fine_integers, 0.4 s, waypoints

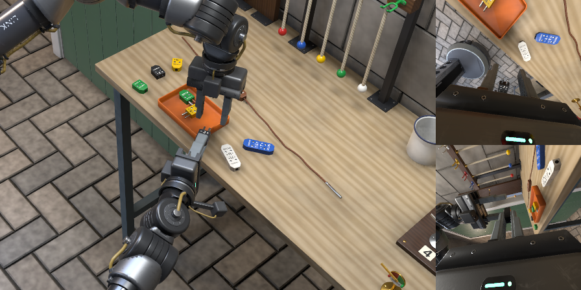R 574 351 119, 26 97 0, 0 0 -100, 12. L 592 422 130, -4 -14 -99, 97 -26 0, 42. Camera 580 -579 1163, 2 66 -75, 100 5 7
57434,35067,11851,-15622,2080,-2029,1176,59225,42152,13020,24215,18556,-1705,4230

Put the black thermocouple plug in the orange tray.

57433,35082,11850,-15605,2084,-2025,0,57946,37619,13107,24215,18553,-1703,4230
